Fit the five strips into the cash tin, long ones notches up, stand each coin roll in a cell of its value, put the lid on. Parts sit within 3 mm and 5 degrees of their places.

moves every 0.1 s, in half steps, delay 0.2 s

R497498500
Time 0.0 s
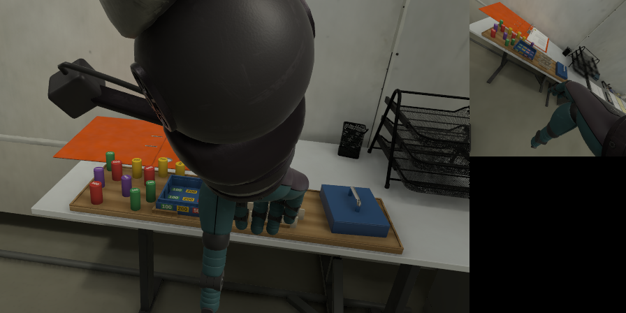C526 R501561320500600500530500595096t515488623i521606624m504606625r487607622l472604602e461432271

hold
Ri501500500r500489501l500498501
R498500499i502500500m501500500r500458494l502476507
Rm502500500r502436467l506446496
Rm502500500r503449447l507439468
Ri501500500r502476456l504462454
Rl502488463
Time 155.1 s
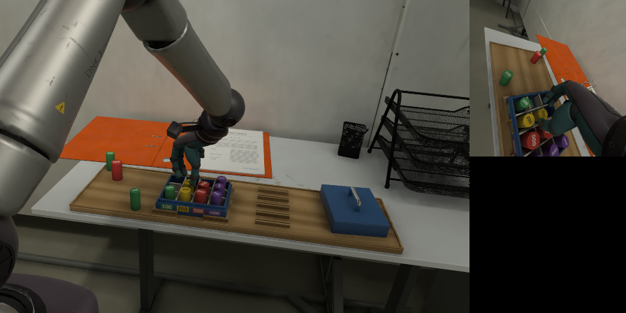C526 R478612452502600501437500577033t515523625i524571626m506571625r490540566l478539558e460503376

R380490569498482501500l501500501e455520530
R379496570498482501500
R379498570501482502500
R379498570501482502500
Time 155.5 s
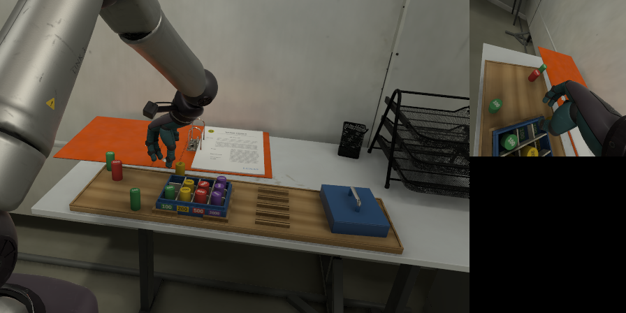C526 R461609462501600500430501571033t515523625i524571626m506571625r490540566l479539559e453504379

R379498567501482502500
R387498565501482502500
R399500557501484502500
R418508546501488502500
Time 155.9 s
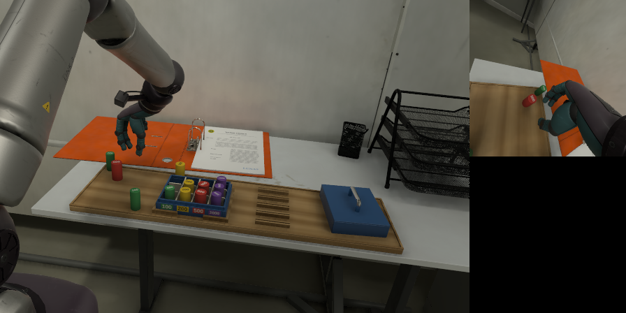C526 R437609475501600500422500562033t515523625i524571626m506571625r490540566l479539559e443512387

R438514533500490500500
R463512520
hold
R497500502501500502500
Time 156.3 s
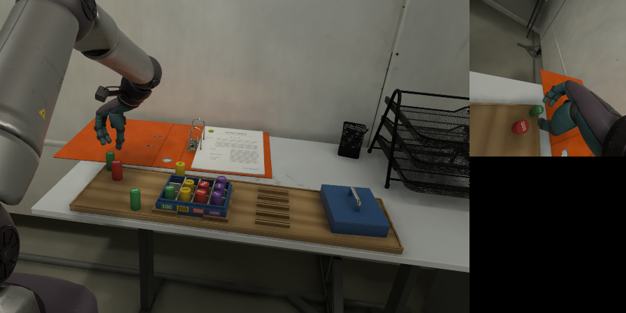C526 R425611482501600500418501557033t515523625i524571626m506571625r490540566l479539559e437520392

hold
hold
hold
hold
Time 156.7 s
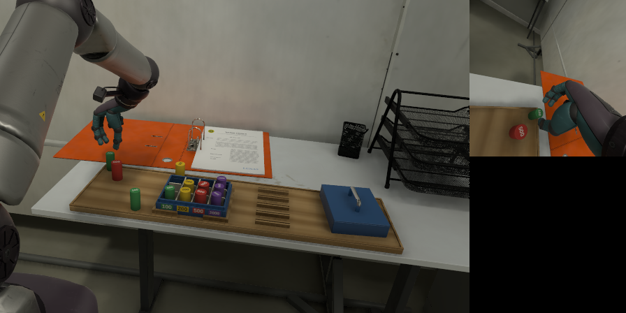C526 R425611483500600500418500557033t515523625i524571626m506571625r490540566l479539559e437520392

hold
hold
R503496498
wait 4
R499518498
R500538500e509524511
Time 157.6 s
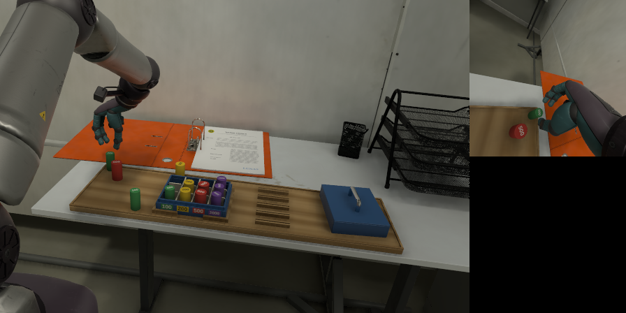C526 R425611483500600500418500557033t515523625i524571626m506571625r490540566l479539559e437520392

R500548500
R502544499
R502526499
R501512497
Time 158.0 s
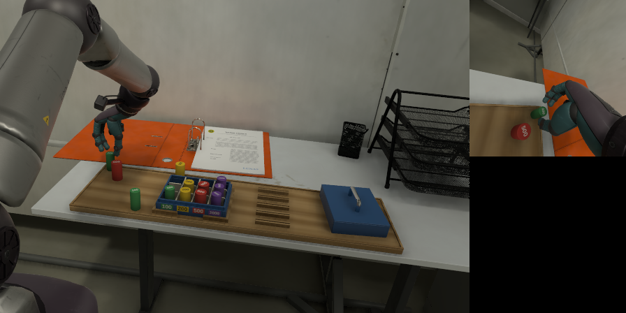C526 R425618483500600500418500557033t515523625i524571626m506571625r490540566l479539559e439524393

hold
hold
hold
Rt500506500i499494500m500495500
hold
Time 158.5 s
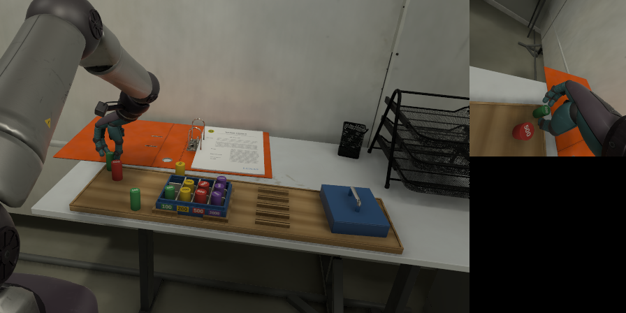C526 R425620483500600500418500557033t515523625i524571626m506571625r490540566l479539559e439525394

Ri500494500m500495500
Rt500505500i500494500m500495500
Rt500505500i500494500m500495500
Ri500494500m500495500
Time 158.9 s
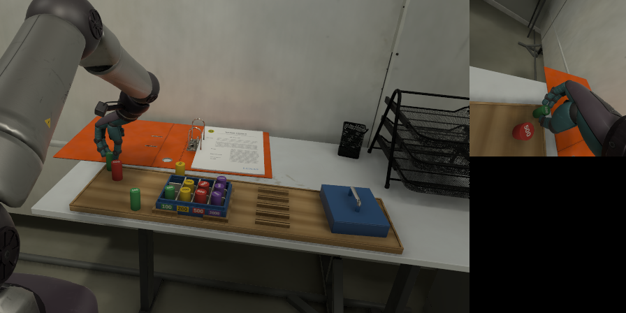C526 R425620483500600500418500557021t515529625i524564626m506565625r490540566l479539559e439525394

Rt500499500i500499500m500495500
Ri500500499m500497500
Rt501508498i499495498m500498499
Rt501515496i499492498m500498498r500500497l500500498
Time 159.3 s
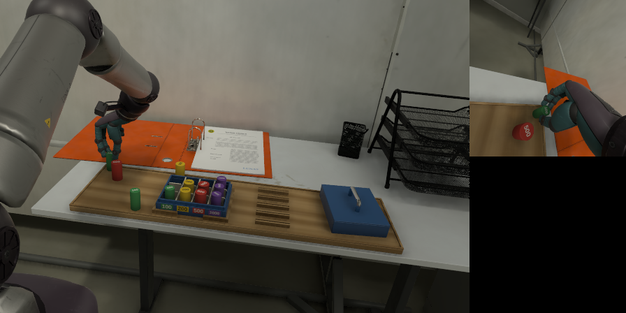C526 R425619483500600500418500557019t515528625i524562626m506560626r490540566l479539559e439525394

hold
Rt501512497m500496498r500500497l501500497
R502482499r500500497
R502452499500502500500r500500497l501500498
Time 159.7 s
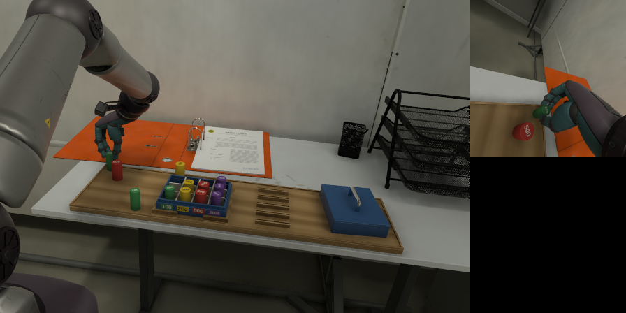C526 R425620483500600500418500557016t514531624i525561626m506561625r490540563l479539557e439525394

R513422490500506500500r500500497l500500498
R534406475500512500500
R562418455500516500500t502511497r500500497l500500498
R589448438500518500500e535426453
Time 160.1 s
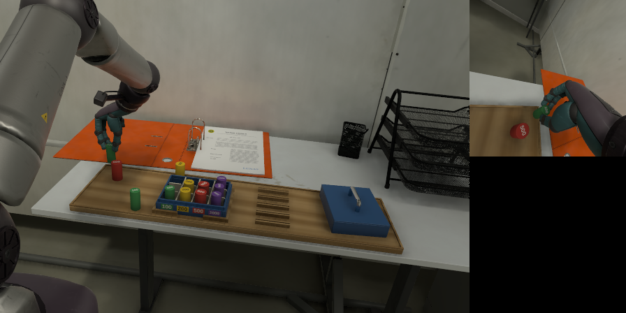C526 R427609482500600500419500559016t514531625i525561626m506561625r491540560l479539555e438518390

R606476428500518500500t502512497i498492497r500501498l500501498
R613492424500518500500
R613496421501518502500r499501499l500501499
R613498421500518500500t503512497r499501499l500501499
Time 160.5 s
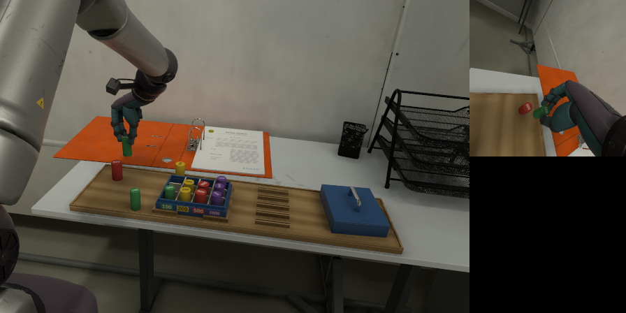C526 R443603471500600501426499568016t514531625i524561626m506561625r491540558l479540552e444506382

R607500423500516500500
R600500429500514500500
R585504439500514500500t502513496i498491497r500502499l500501499e540482473
R568510451500512500500
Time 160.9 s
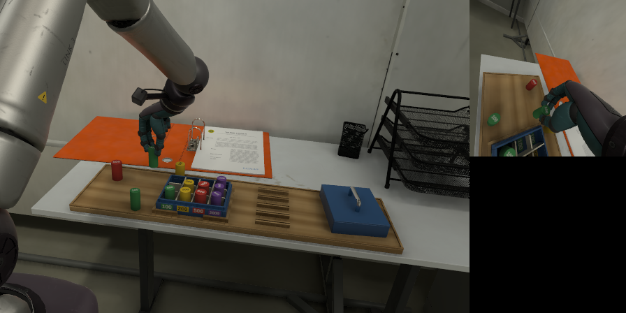C526 R462603458500600501434499575016t515531625i524561626m506561625r490541557l478541552e452499375

R547512466500508500500
R525508483
R509502492
hold
